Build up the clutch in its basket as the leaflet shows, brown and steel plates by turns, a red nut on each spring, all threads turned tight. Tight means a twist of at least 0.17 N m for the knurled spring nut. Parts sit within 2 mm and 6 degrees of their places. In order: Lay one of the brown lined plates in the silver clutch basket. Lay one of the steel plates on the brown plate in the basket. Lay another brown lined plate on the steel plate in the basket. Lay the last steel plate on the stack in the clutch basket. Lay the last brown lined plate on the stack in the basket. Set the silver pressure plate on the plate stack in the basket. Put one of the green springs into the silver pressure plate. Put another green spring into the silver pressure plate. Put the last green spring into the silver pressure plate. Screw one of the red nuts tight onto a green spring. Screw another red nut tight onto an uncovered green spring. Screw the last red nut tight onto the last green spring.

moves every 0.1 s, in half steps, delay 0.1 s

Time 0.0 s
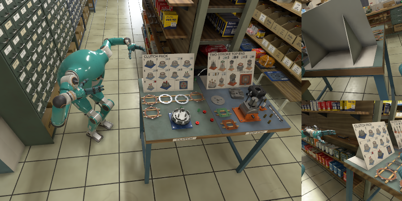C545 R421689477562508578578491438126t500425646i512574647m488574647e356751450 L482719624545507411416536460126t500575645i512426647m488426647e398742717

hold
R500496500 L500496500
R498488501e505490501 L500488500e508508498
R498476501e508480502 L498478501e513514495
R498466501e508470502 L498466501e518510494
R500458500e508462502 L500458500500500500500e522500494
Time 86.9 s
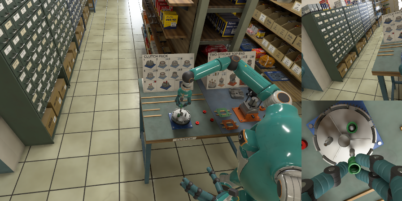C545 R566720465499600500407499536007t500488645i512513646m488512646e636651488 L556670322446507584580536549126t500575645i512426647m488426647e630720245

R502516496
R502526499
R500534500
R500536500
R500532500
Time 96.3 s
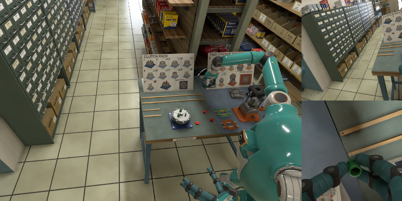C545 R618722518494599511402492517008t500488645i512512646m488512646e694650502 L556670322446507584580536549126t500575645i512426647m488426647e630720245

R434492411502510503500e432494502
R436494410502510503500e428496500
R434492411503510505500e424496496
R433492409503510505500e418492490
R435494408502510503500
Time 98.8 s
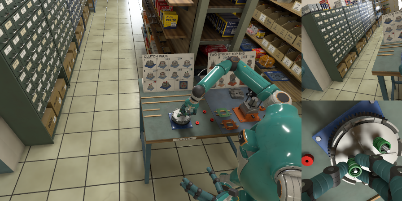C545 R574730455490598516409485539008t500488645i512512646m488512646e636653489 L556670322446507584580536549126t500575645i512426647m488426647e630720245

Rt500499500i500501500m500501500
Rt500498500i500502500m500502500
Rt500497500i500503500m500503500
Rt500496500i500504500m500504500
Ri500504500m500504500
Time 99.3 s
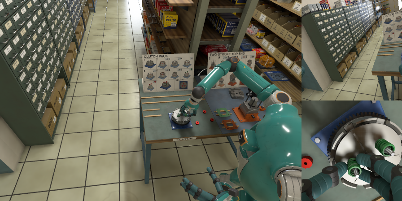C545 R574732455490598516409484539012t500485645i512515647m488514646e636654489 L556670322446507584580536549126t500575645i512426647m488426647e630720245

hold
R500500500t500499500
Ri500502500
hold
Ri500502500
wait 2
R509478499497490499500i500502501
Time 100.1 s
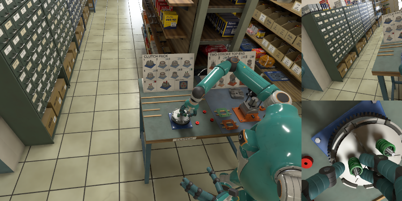C545 R574732455490598516409484539019t500482645i512518646m488518646e636654489 L556670322446507584580536549126t500575645i512426647m488426647e630720245

R518456499496476498500e527472510
R534458499496454498500t500499500
R546474496494432494500t500495500i500503500m500504500
R554488497495422491500t500493500i500504500m500506500
R555494498497420490500
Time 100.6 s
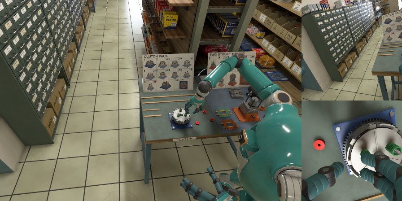C545 R582724454488599508401488501024t500479645i512521647m488520646e645650493 L556670322446507584580536549126t500575645i512426647m488426647e630720245

R555504496497420490500
R553512495497420490500e535502517
R542526496499420491500e519506510
R531540498499420491500e507516508
R518548499501420490500
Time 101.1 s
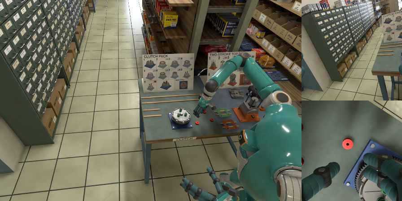C545 R595727453493600499426494433032t500475645i512524647m488524646e655651499 L556670322446507584580536549126t500575645i512426647m488426647e630720245

R508556498502422492500
R502552499503432494500
R500546500504446495500
R500526500502468496500
R500510500
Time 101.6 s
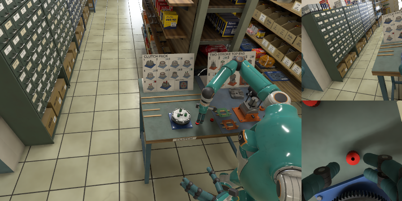C545 R597741453500600500478500402032t500475645i512524647m488524646e651658499 L556670322446507584580536549126t500575645i512426647m488426647e630720245

hold
R500500500
R500502500
R496522500499500503500
R494544501t500504500i500495499m500496500
R496544500i500494499e489518497
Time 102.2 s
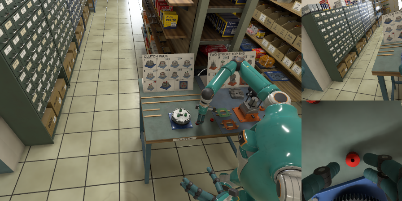C545 R597743453500600500480500402032t500475645i512524647m488524646e650660498 L556670322446507584580536549126t500575645i512426647m488426647e630720245

R497530499501500502500t500504500i500495500m500495500e491510496
R498516501t500504500i500496500m500495500
Rt500504500i500496500m500495500
Rt500504500m500496500
Rt500502500i500499500m500499500
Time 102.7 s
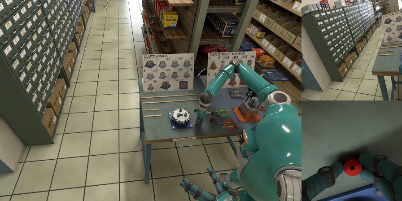C545 R596750453499600500480500402020t500481645i512517646m488518646e648663498 L556670322446507584580536549126t500575645i512426647m488426647e630720245

R501498502t500504498i500497499m500497499
R500480500500498500500t500507497i500495498m500494498
R498456501500490500500t500507497
R498430501500460500500t500507498i500494498m500493498
R498414501500428500500m500494498
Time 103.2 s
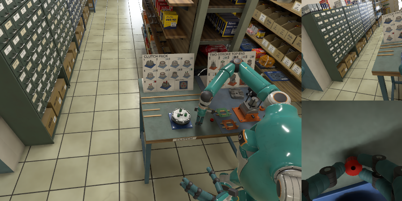C545 R596745453499600500483500402016t500483644i512516646m488516646e649661498 L556670322446507584580536549126t500575645i512426647m488426647e630720245

R489408504499414498500
R476414510499412498500e502464492
R453432518499410498500e486474487
R434450527502410499500
R421474532500410500500
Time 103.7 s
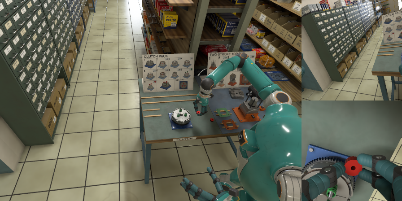C545 R590723455499600499555499416015t500483645i512515646m488516646e651652497 L556670322446507584580536549126t500575645i512426647m488426647e630720245

R415488533500410500500
R417500532500414500500
R425506530500422500500e449516472
R449516520500444500500
R472520512501464502500
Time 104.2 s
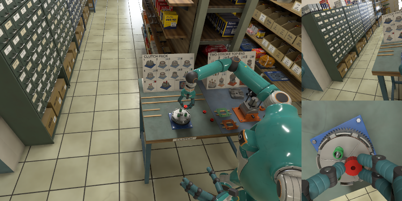C545 R569720464501600498598499480015t500483645i512515646m488516646e638656491 L556670322446507584580536549126t500575645i512426647m488426647e630720245

R490516506501482502500
hold
hold
hold
R500504500503500501500
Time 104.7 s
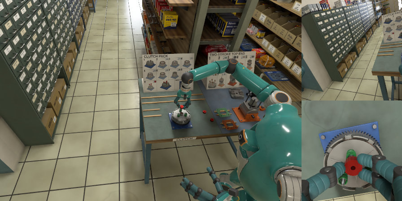C545 R565723465500600499600500497015t500483645i512515646m488516646e635658490 L556670322446507584580536549126t500575645i512426647m488426647e630720245

R497508499504500502500
R497510499
R498510501501500502500
R500510500
R500510500
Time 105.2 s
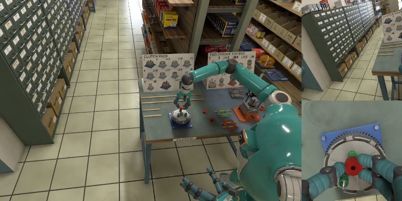C545 R565724465499600501600501497015t500483645i512515646m488516646e635658490 L556670322446507584580536549126t500575645i512426647m488426647e630720245

R500510500
hold
hold
R500502500500544500500
R501502502498588501500t500511496i500491497m500492498e500492500
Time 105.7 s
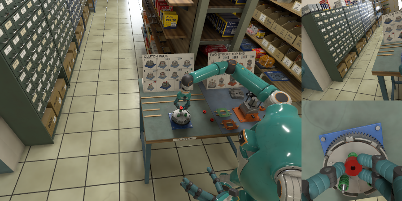C545 R565726465499600501600501497015t500483645i512515646m488515646e635659490 L556670322446507584580536549126t500575645i512426647m488426647e630720245

R501502502499606503500t500515493i500488495m500489496
R501500502499608503500t500516493i500488496
R501500502498608501500m500489496
R503502501498606501500e501490497
R503502501501606502500
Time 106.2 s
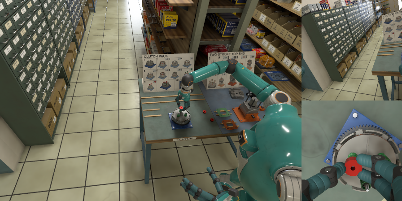C545 R565726466498600500558501419014t500484644i512514646m488515646e636658490 L556670322446507584580536549126t500575645i512426647m488426647e630720245

R503500501501606502500t500515494
R503502501498606501500e502492499
R504502500498608501500
R504500500499608503500
R504500500499606503500e502490499
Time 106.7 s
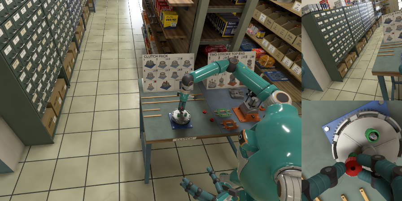C545 R566726466498600501464500407013t500484645i512514646m488515646e636655489 L556670322446507584580536549126t500575645i512426647m488426647e630720245

R503502498498606501500t500513495i500490497m500490497
R503502498498608501500
R503502498498608501500e498488497
R502502496498606501500t500512495m500490496
R501502497500606500500t500511495
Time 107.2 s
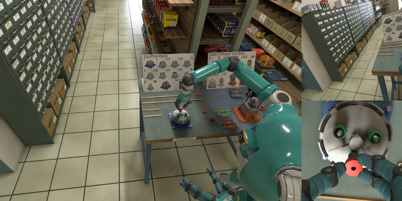C545 R566726466498600500402498479014t500484644i512515646m488515646e636653489 L556670322446507584580536549126t500575645i512426647m488426647e630720245

R501502497501608502500t500510496m500491497e497488495
R501502497499608503500i500490496
R501502497498606501500
R501502497498606501500e496488493
R499502498498606501500
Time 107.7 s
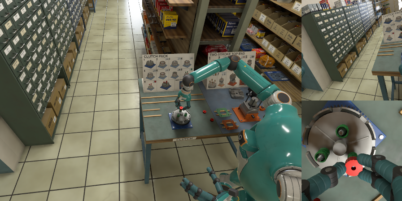C545 R566726465498600501429498571014t500484644i512515646m488515646e635651488 L556670322446507584580536549126t500575645i512426647m488426647e630720245

R499502498499608503500
R499500498499606503500e495488491
R500502500498606501500
R498502501498606501500
R498502501500608500500e494486490
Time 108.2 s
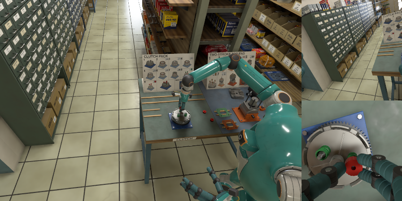C545 R565726465498600501520500598014t500484645i512515646m488515646e635647486 L556670322446507584580536549126t500575645i512426647m488426647e630720245

R500500500500600500500t500508497i500492498m500493498
R500502500501560502500t500503499i500497499m500498499
R500502500500510500500t500499500i500501500m500501500
R502502499500454500500t500498500i500502500m500502500
R502502499500412500500t500497500i500504500m500504500
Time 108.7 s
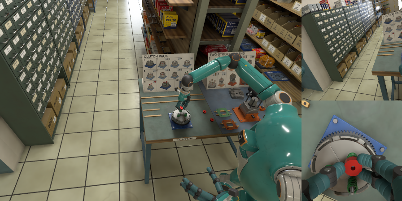C545 R565726465499600501575500566016t500483645i512515646m488516646e634645484 L556670322446507584580536549126t500575645i512426647m488426647e630720245

R502500499499392498500e504508507
R502500499501390497500
R502498499502390499500
R503500501502390499500
R501500502501392497500e503510505
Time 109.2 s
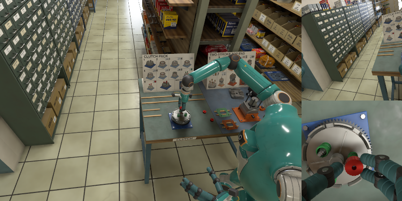C545 R566727465498600501491499600023t500480645i512520646m488519646e635648486 L556670322446507584580536549126t500575645i512426647m488426647e630720245

R501500502501390497500m500501500
R500500500501390497500
R501502502501390497500t500499500i500501500e502508503
R501500502499390498500
R501500502500390500500t500498500m500501500
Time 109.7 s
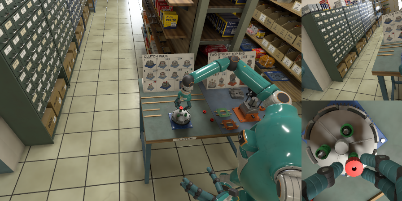C545 R566727465498600501411498545023t500480645i512520646m488520646e635651488 L556670322446507584580536549126t500575645i512426647m488426647e630720245

R502502503502390499500e503510505
R499500503501390497500
R498500501501390497500
R498502501501390497500e498508501
R497500502502390499500
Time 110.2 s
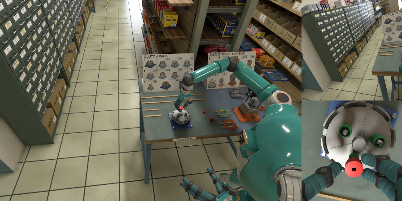C545 R566727466498600500415499447026t500478645i512521646m488521646e636654489 L556670322446507584580536549126t500575645i512426647m488426647e630720245

R497500502502390499500
R498502501501390497500e498508501
R498500501501390497500
R497500499502390499500
R497500499502390499500e500506500
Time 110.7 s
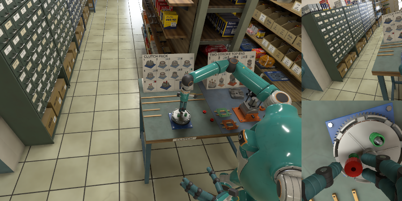C545 R566727466499600501501501400026t500478645i512521646m488521646e636656490 L556670322446507584580536549126t500575645i512426647m488426647e630720245

R499500498501390497500
R498498497501390497500
R498502497501390497500e498506501
R499502498502390499500t500503500i500497500m500497500
R499500498500390500500t500504500i500496500m500496500
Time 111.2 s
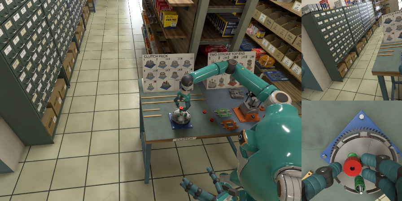C545 R565727466499600501586501449026t500478645i512521646m488521646e635659489 L556670322446507584580536549126t500575645i512426647m488426647e630720245

R499498498499398498500e500504500
R500500500501436497500t500501500i500499500m500499500
R500500500502476499500t500509497i500493498m500493498
Rt500516494i500487496m500488496
R500500500t500517493i500486495m500486495
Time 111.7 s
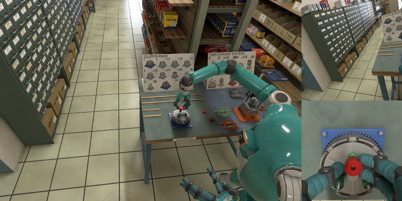C545 R565727465499600501599501516018t500482645i512517646m488517646e635660490 L556670322446507584580536549126t500575645i512426647m488426647e630720245

R500500500498508501500
R500500500499546503500t500514494i500488496m500489496
R501500502501586502500t500513495i500489496m500490497
R501500502501606502500t500511496i500491497m500492498e501490497
R501500502499610503500i500492497m500493498
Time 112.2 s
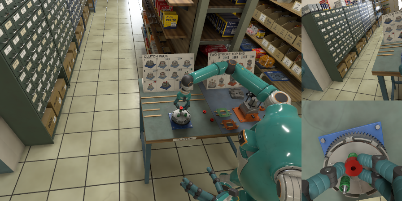C545 R565727466498600501599502483014t500484644i512515646m488515646e635660490 L556670322446507584580536549126t500575645i512426647m488426647e630720245

R502500503499610503500t500510497i500493498
R504500502499610503500t500509497m500494498e502492499
R503500501499610503500t500508497i500494498m500495498
R503500501498610501500t500507497i500496498m500496498
R503500501498612501500t500506498i500497499m500496499e499490498
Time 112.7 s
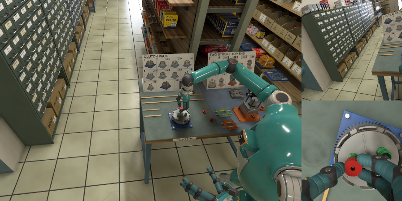C545 R565727466498600502537502407015t500483645i512515646m488515646e636657489 L556670322446507584580536549126t500575645i512426647m488426647e630720245

R503500501499610503500t500505498m500496499
R503500498501610502500t500506498
R503500498501610502500m500495498e501488497
R502500499499612503500
R502500499499610503500t500505498
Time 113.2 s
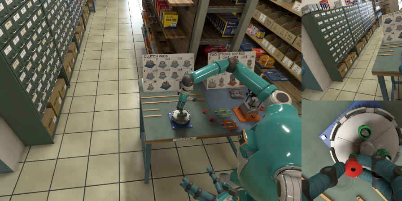C545 R566727466499600502440501420015t500484645i512515646m488517646e635655489 L556670322446507584580536549126t500575645i512426647m488426647e630720245

R502500499498610501500e498490497
R502500499499610503500
R501500497499612503500
R501500497499612503500e499488494
R501500497499610503500t500505498i500496499m500493498
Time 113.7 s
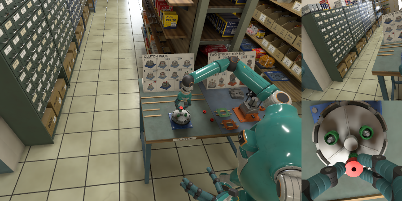C545 R566727465499600501401499511015t500484645i512515646m488517646e635653488 L556670322446507584580536549126t500575645i512426647m488426647e630720245

R499500498499610503500i500495499
R500500500498610501500m500492498e497488495
R500500500500610500500
R500500500501612502500i500495498m500493498
R500500500499610503500i500496498m500494498e500488496
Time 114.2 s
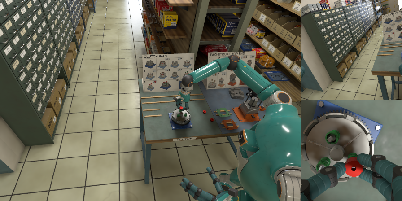C545 R566727465499600501458499591015t500484644i512515646m488516646e634650486 L555670322446507584580536549126t500575645i512426647m488426647e630720245

R500500500499610503500
R500500500499610503500t500504499i500497499m500495498
R500500500499612503500t500505498e498484492
R500500500498602501500t500504498
R500500500500562500500t500502500i500499500m500499500
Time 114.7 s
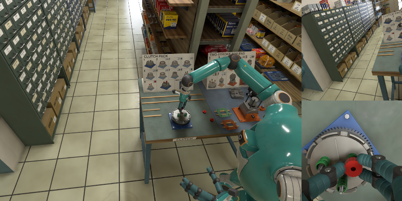C545 R565727465498600501556500583015t500483645i512515646m488516646e634647485 L556670322446507584580536549126t500575645i512426647m488426647e630720245

R502500499500512500500t500499500i500501500m500501500
R502500499502454499500t500498500i500502500m500503500
R503500498501412497500t500497500i500503500m500504500
R502500499499394498500m500503500e504510507
R502500499499390498500
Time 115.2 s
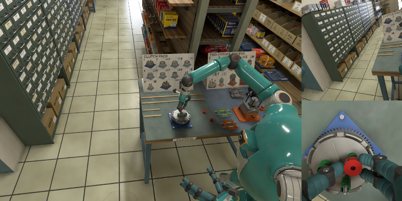C545 R565727465499600501551499586021t500481645i512518646m488518646e634647485 L556670322446507584580536549126t500575645i512426647m488426647e630720245

R502500499501390497500i500501499
R502502499501390497500e503510505
R501500502499390498500
R503500501499390498500
R501500502501390497500i500499500e503508505
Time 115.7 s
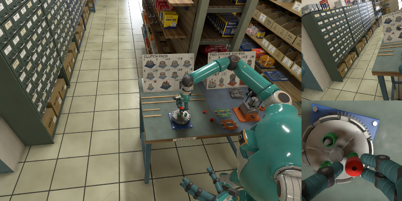C545 R566727465499600501453499588023t500480645i512520646m488520646e635650487 L556670322446507584580536549126t500575645i512426647m488426647e630720245

R501500502502390499500
R501500502499390498500i500500501
R501500502501390497500t500499500i500501501m500501500e502508503
R499500503501390497500
R499500503501390497500
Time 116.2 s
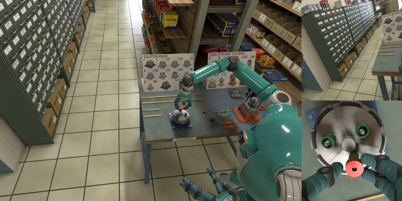C545 R566727465499600501400499505024t500479645i512520646m488520646e635653488 L556670322446507584580536549126t500575645i512426647m488426647e630720245

R499502503501390497500t500499500e502508503
R498500501499390498500i500501500
R498500501499390498500
R498502501501390497500e500506500
R497500502501390497500
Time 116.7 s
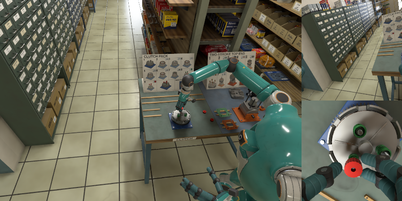C545 R566727466499600501444500417026t500478645i512521647m488521646e636656489 L556670322446507584580536549126t500575645i512426647m488426647e630720245

R496498500501390497500
R499502498501390497500
R497500499500390500500e501504502
R497500499500390500500
R499500498501390497500
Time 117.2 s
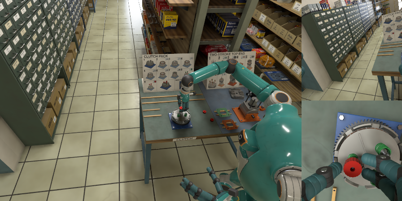C545 R565727466499600501541502409026t500478645i512521647m488521646e635658489 L556670322446507584580536549126t500575645i512426647m488426647e630720245

R499502498501390497500e497506499
R499500498501390497500t500503500i500496500m500497500
R499498498502390499500t500504500i500495500m500496500
R501500497500398500500
R500500500499436498500
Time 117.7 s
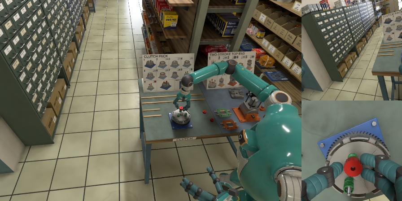C545 R565727465499600501599502488022t500480645i512519647m488519646e635660490 L556670322446507584580536549126t500575645i512426647m488426647e630720245

R500500500t500509497i500493497m500494498
R499502498500496500500t500515494i500488495m500489496
Rm500489496e500492500
hold
Ri500490497
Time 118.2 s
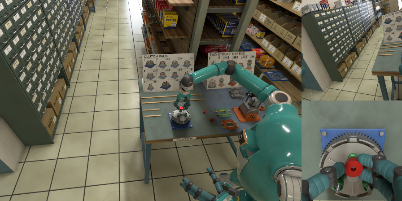C545 R565727465499600501599501517015t500484644i512516646m488516646e635660490 L556670322446507584580536549126t500575645i512426647m488426647e630720245

R500498500500508500500t500512495m500491497
R500500500500546500500t500511496
R501500502500586500500i500491497
R502500503499606503500m500493498e502492499
R502500503499610503500t500510496i500492497
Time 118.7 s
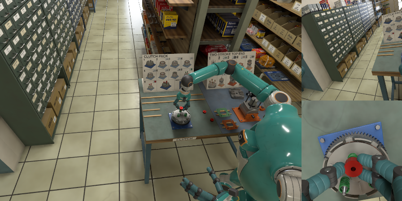C545 R565727466499600501599501484015t500484644i512515646m488515645e635660490 L556670322446507584580536549126t500575645i512426647m488426647e630720245

R504500502498612501500m500494498
R504500502498612501500t500509497i500493498e500492500
R504500502498610501500i500494498
R504500500500610500500m500494498
R504500500500610500500t500508497i500495498e502490499
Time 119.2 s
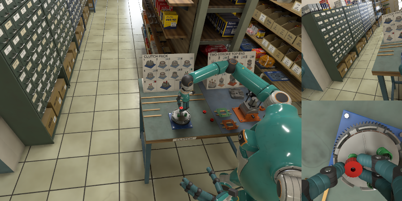C545 R565727466498600500537501407015t500484645i512515646m488516646e636658490 L555670322446507584580536549126t500575645i512426647m488426647e630720245

R504500500499610503500m500494498
R506500499499610503500t500507497i500496499m500495498
R506500499498612501500e502488499
R503500498498612501500m500494498
R502500496498610501500m500492498
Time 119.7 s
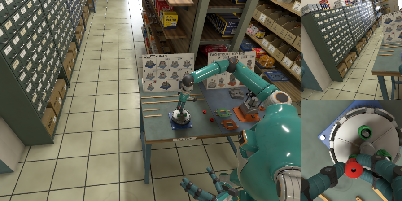C545 R566727466498600500440499420015t500484644i512515646m488517646e636655490 L556670322446507584580536549126t500575645i512426647m488426647e630720245

R502500496498610501500e500488496
R502500496498610501500
R502500496500610500500
R501500497498610501500i500494498m500491497e497488495
R501500497499612503500
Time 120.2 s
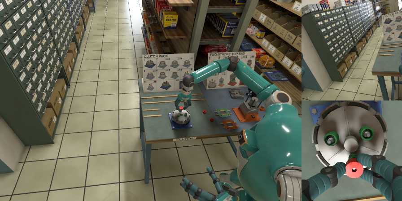C545 R566727465498600501401498510015t500485644i512515646m488518646e636653489 L556670322446507584580536549126t500575645i512426647m488426647e630720245

R501500497499612503500t500506498i500495498
R501500497498610501500e496488493
R501500497498610501500
R499500498498612501500t500505498m500492497
R500500500498610501500e495488491
